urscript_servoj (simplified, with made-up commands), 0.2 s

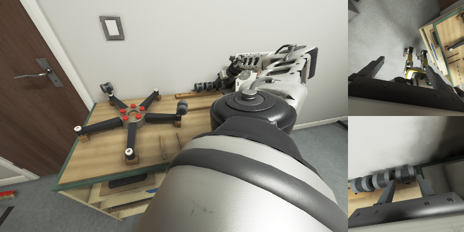R joints 75 110 -102 53 -57 36 -20, 177 -854 98, 41 -46 -79, -74 -67 0, 57. L joints 169 40 -124 90 -34 115 -136, 295 234 484, 0 0 -100, 0 -100 0, 110. Torso joints 370. Base. Head -60 42. Camera 82 -73 449, 37 -64 -67, -87 -50 0
right: servoj([1.3087, 1.9168, -1.7721, 0.9293, -0.9977, 0.6311, -0.3469])
right: rq_move(123)
left: servoj([2.9519, 0.7043, -2.1616, 1.5647, -0.5997, 2.0131, -2.3704])
left: rq_move(0)
set_torso([0.370])
set_base([0.000, 0.000, 0.0000])
set_head([-1.0477, 0.7318])

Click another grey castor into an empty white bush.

right: servoj([1.3212, 1.8983, -1.7969, 0.9078, -0.9840, 0.6225, -0.3582])
set_base([0.000, 0.000, 0.0001])
set_head([-1.0460, 0.7320])
